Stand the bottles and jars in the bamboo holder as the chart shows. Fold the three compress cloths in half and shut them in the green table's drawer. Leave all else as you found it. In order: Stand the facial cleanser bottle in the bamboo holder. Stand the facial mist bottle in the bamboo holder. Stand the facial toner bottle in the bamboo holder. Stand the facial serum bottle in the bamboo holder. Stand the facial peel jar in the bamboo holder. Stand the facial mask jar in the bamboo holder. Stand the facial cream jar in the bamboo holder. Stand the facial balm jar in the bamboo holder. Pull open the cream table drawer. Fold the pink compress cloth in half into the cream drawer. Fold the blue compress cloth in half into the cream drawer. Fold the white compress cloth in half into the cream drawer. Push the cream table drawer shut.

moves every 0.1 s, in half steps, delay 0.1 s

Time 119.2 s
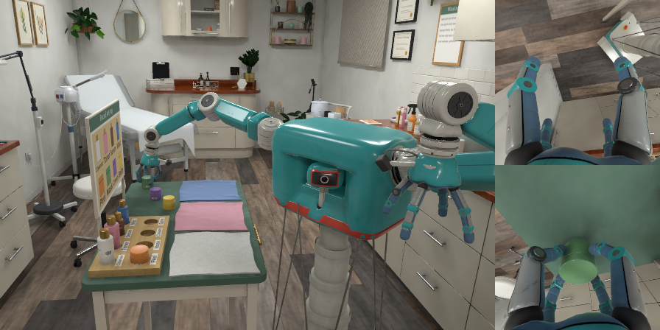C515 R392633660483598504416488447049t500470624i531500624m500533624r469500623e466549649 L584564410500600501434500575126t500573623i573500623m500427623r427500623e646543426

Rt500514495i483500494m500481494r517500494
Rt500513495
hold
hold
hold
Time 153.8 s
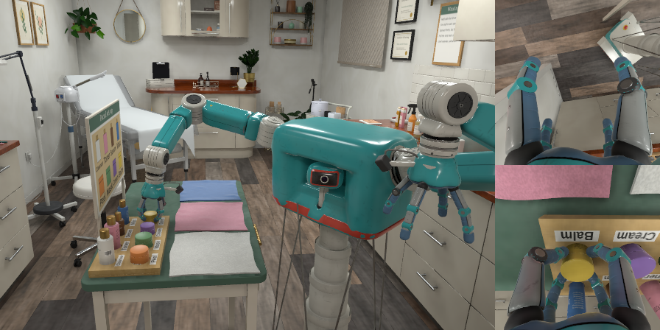C515 R420632560487599498439490421041t500474623i526500623m500528623r472500623e451547621 L583564410500600501434500575126t500573623i573500623m500427623r427500623e646543426

R501506502m498483494
R501504502t500511496m498483494
R501496502m498483494
Rm498483494
Rm497483494
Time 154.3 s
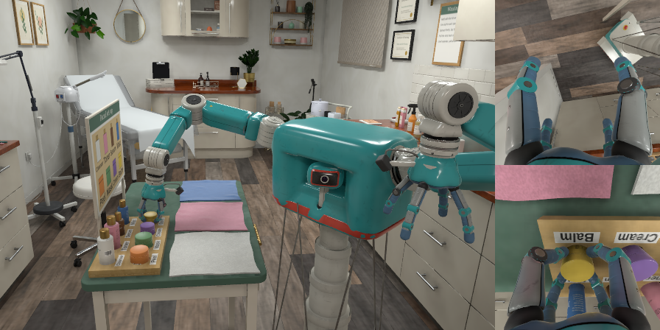C515 R420632560487599498439490421041t500474623i526500623m500528623r472500623e451547621 L583564410500600501434500575126t500573623i573500623m500427623r427500623e646543426

Rm497483494
Rm497483494
Rm497483494
R501498502t500508498i489500497m498489497r512500496
Rt500502499i497500499m500497499r503500499
Rt500499500i501500500m500501500r499500500
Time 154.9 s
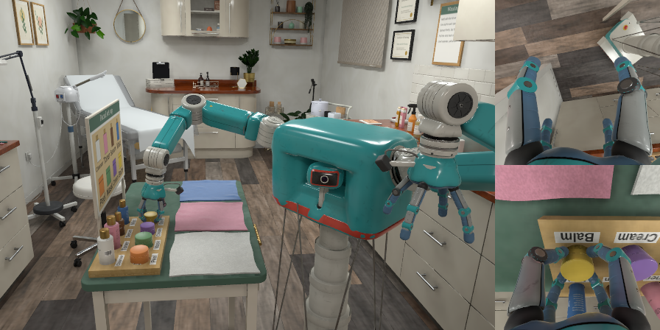C515 R420632560487599498439490421041t500473623i527500623m500528623r472500623e451547621 L583564410500600501434500575126t500573623i573500623m500427623r427500623e646543426

Rt500498500i502500500m500502500r498500500
Rt500497500i503500500m500503500r497500500
Rt500494500i506500500m500505500r495500500
Rt500487500i513500500m500512500r488500500
Rm500510500r490500500
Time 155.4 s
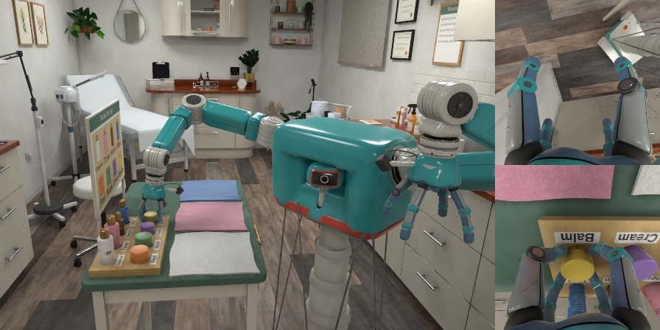C515 R420632560487599498439490421048t500470623i530500623m500531623r468500623e451547621 L583564410500600501434500575126t500573623i573500623m500427623r427500623e646543426

hold
hold
hold
hold
hold
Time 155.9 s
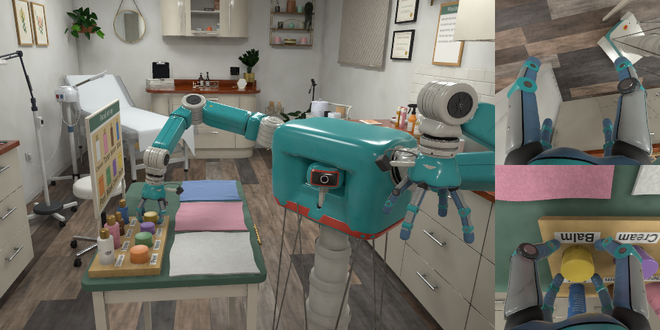C515 R420632560487599498439490421069t500458623i541500623m500541623r459500623e451547621 L583564410500600501434500575126t500573623i573500623m500427623r427500623e646543426

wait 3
R501494502
R503486500
R504472502
R507454502
R508440504
